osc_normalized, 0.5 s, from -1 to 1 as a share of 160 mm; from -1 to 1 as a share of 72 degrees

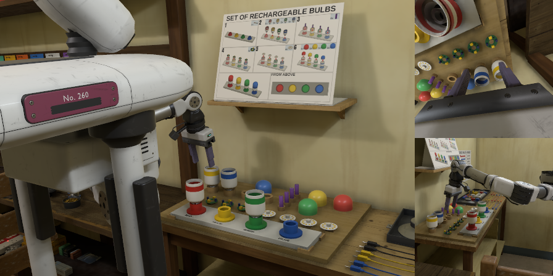R 773 205 966, 22 -1 -98, 14 99 3, 65. Base. Camera -325 -634 1378, 78 58 -23, 58 -81 -6

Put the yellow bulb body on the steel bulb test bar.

[0.499, 0.202, -0.132, -0.032, -0.127, 0.087, -0.18, 0.000, 0.000, 0.000]
